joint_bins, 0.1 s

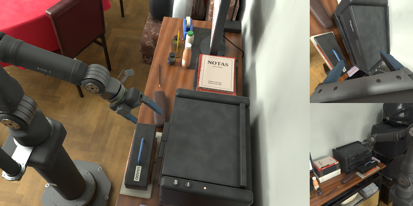R joints 88 4 105 -2 28 92, 30 -517 313, 0 -67 -74, 1 -74 67, 110. Camera -455 -639 1093, 57 11 -82, 18 -98 0

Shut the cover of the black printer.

done
